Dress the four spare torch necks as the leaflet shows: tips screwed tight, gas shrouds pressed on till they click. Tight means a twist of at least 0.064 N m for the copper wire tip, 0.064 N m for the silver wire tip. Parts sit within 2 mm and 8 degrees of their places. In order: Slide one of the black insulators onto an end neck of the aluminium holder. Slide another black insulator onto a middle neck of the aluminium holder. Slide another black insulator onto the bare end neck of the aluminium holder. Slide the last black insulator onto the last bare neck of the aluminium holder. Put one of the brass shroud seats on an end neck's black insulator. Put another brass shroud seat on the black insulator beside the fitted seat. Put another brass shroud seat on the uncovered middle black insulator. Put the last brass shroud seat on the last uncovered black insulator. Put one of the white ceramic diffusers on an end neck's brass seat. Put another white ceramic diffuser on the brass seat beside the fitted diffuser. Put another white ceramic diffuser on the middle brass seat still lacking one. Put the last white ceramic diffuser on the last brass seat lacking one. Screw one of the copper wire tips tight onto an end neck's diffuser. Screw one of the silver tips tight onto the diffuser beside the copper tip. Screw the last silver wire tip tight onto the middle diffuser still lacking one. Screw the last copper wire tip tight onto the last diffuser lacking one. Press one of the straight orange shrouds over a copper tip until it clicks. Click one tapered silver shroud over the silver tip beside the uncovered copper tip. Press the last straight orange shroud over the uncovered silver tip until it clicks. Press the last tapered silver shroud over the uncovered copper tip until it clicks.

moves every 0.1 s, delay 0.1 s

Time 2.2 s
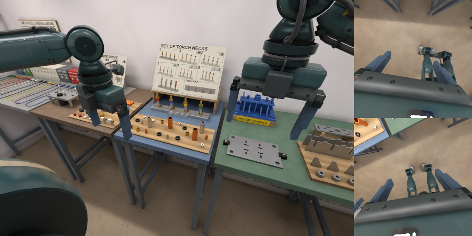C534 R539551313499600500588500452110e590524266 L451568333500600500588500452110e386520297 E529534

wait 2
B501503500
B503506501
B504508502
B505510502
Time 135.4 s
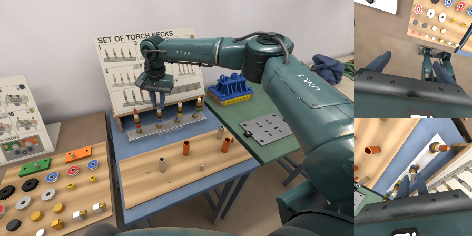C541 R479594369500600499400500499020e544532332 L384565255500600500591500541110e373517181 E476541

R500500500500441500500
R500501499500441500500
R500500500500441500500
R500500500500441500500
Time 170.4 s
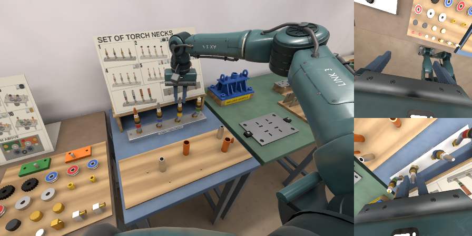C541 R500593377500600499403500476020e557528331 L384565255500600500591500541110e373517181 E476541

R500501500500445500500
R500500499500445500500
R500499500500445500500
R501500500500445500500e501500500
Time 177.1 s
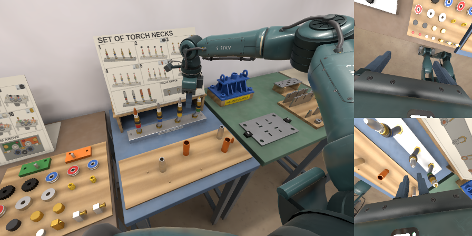C541 R513596372500600500500500600022e573524326 L384565255500600500591500541110e373517181 E476541

R533510486500446500506
R532510487499445499500
R531510487499445499500
R530510487500445500500
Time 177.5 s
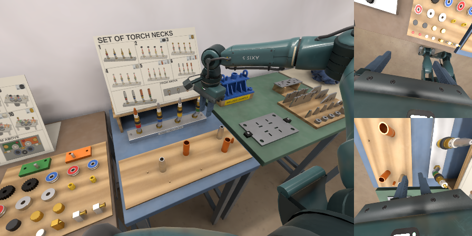C541 R528600365500600499427500568028e587528320 L384565255500600500591500541110e373517181 E476541

R529511487500445500500e527508483
R529512487500445500500e524507483
R530513487500445500500e523508482
R531516487500445500500
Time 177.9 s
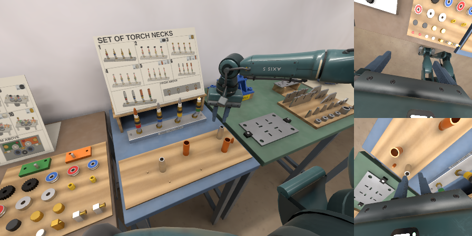C541 R541605360500600500400500492028e598532312 L384565255500600500591500541110e373517181 E476541

R529518488500448500500
R526521489500453499500
R519522492500465499500
R510520496500481500500
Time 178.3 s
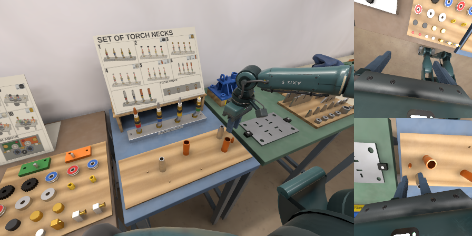C541 R553613354500600500432500427028e605537306 L384565255500600500591500541110e373517181 E476541

R503514499500493500500
R501506500500498500500
R500501500
hold
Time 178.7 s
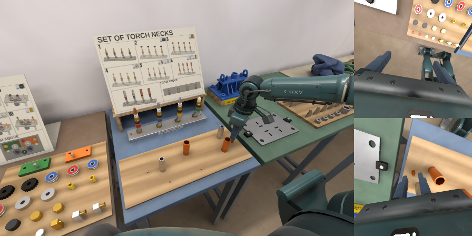C541 R554618354500600500440500420028e606537306 L384565255500600500591500541110e374517181 E476541

hold
R499511500
R499522499
R500522499
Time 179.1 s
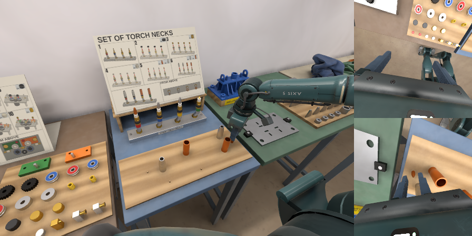C541 R554623354500600500440500420028e605538307 L384565255500600500591500541110e374517181 E476541

R500514500
R500507500
hold
hold
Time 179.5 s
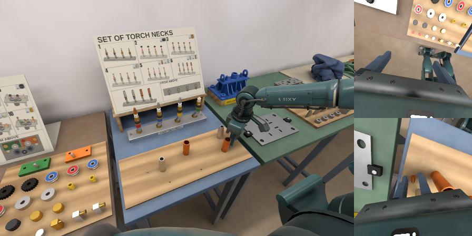C541 R554627354500600500440500420028e604539308 L384565255500600500591500541110e374517181 E476541

R500500500500500500472
hold
hold
R499501500
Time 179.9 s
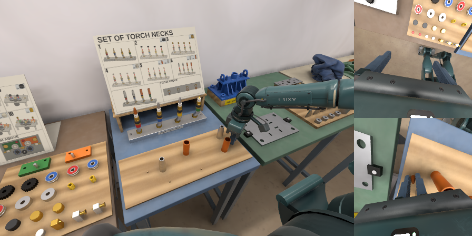C541 R554627354500600500440500420011e604539308 L384565255500600500591500541110e374517181 E476541

hold
hold
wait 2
R500493500
R500485500
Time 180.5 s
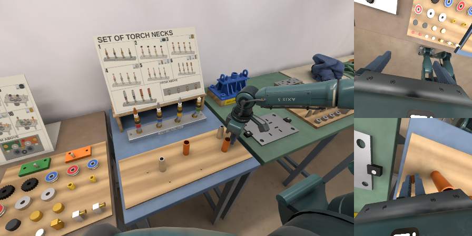C541 R554626353500600499440500420011e604539308 L384565255500600500591500541110e373517181 E476541

R498473502500495500500
R495465505500488500500
R489465510500472500500
R485470514500457500500
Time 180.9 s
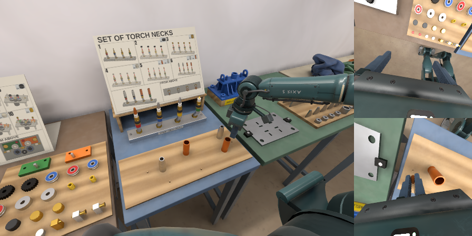C541 R552614355500600500452500412011e604537307 L384565255500600500591500541110e373517181 E476541

R483475516500451500500
R482479517500450500500
R482482518500449499500e480488517
R481484519500449499500
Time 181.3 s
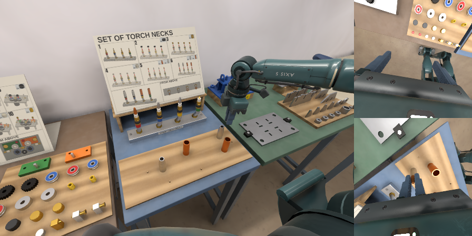C541 R545604363500600500523500403011e597533313 L384565255499600500591500541110e373517181 E476541

R481485519500449500500
R481486518500450500500
R481486519501450500500
R480487520501449500500
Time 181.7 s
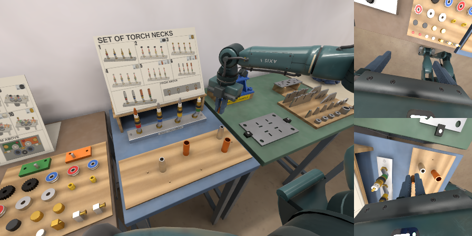C541 R537597371500600499584499446011e588531320 L384565255500600500591500541110e373517181 E476541

R478487521500449500500e473494514
R478487521500450500500e471494514
R478488521501454500500e471496513
R479491520501460500500
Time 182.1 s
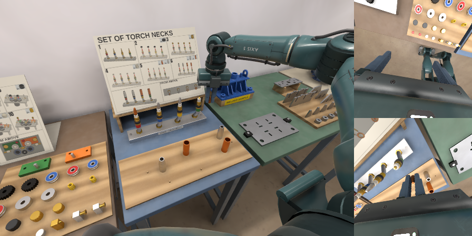C541 R527592380500600499598500519011e576529326 L384565255500600500591500541110e373517181 E476541

R484496516500475500500
R488499511500489500500
R494500505
R498501502
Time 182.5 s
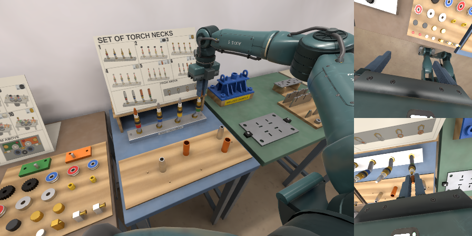C541 R521590386500600499588500548011e568529329 L384565255500600500591500541110e373517181 E476541

hold
R500500500
hold
R500502500
R500505501
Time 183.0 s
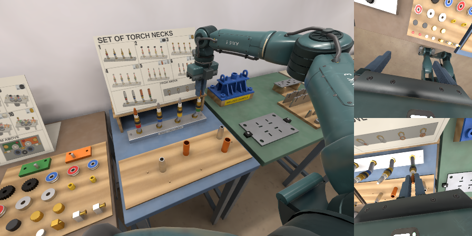C541 R521591386500600499588500548011e568530329 L384565255500600500591500541110e373517181 E476541

R500506501
R500504500
R500504500
R501504500500504500500
